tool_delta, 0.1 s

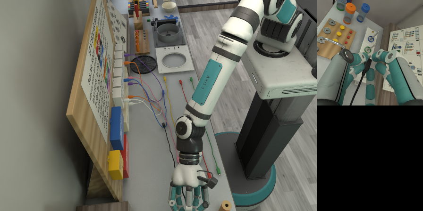R 48 722 195, -6 62 -78, -93 24 26, 23, tips 0 -19 147, 18 -6 147, 11 16 147, -11 17 147, -19 -6 147. Base. Camera 1059, -4 76 65, 100 5 0

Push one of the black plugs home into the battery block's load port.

R500500500500500500496t500501500i499501500m500500500r497481493l507518492 B500500500
